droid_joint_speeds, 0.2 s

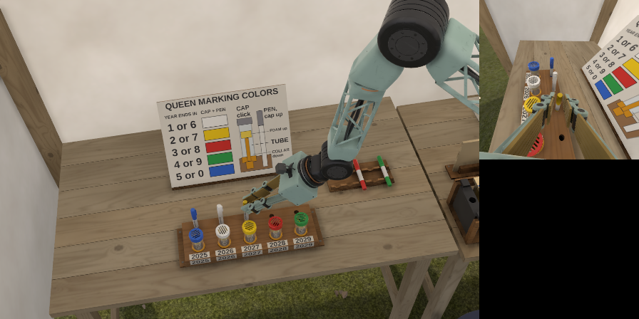R joints 31 54 117 -17 -36 4, 839 -414 130, 68 -20 -70, -29 -96 0, 24. Torso joints 290. Base. Camera 936 572 1540, -5 -64 -77, -99 15 -6

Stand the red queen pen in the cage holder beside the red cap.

[0.00, -0.03, 0.01, -0.03, 0.02, 0.02, 0.84, 0.000, 0.000, 0.000, 0.00]
